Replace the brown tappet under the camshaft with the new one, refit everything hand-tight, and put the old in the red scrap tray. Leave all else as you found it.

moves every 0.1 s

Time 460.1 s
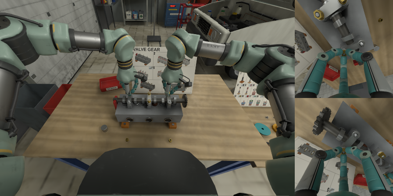C548 R524603349500600500401500484010t500487647i511507647m488506647e587546317 L474603350500600500509500400009t500513647i511495647m489493647e414529316 E500548

R500498499500438500500t500511494i488492492m513494492 L500499499501438500500
R500498499500435500500t500510495m512494493 L500498499501435500500e497511502
R499498499500434500500 L500498498501433500500
R499498499500433500500 L500498499500433499500
R499498499500433500500 L500498499500433499500
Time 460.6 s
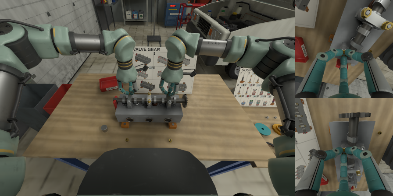C548 R524603349500600500456500410008t500488646i510506646m489506646e586541317 L474603350500600500587500450008t500512646i510494646m489493646e413532316 E500548

R499497499500433500500 L500498499500433500500
R499497498500433500500 L500498498500433500500
R500498498500433500500 L500498498500433500500
R500498498500433500500 L500498498500434500500
R500498498500433500500 L500498498500434500500
